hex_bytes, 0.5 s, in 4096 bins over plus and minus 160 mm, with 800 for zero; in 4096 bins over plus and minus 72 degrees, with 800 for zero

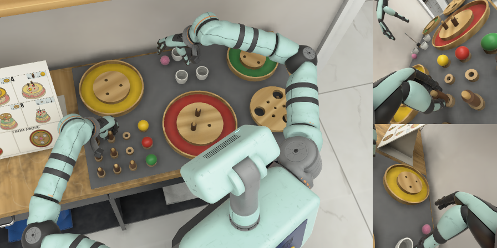R 12 1053 764, 0 100 0, -90 0 43, 81, tips 13 -10 103, 18 89 104, 3 90 105. L -185 1172 542, 0 100 0, -58 0 -81, 12, tips 12 -28 104, 20 -53 106, 5 -51 105. Base. Camera 1226, 4 89 45, 100 -5 0

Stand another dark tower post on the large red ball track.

800800800800800800000800800800800800800800800800A355D45CA800800800FFF8008008007FE80D7F9800800800800800800
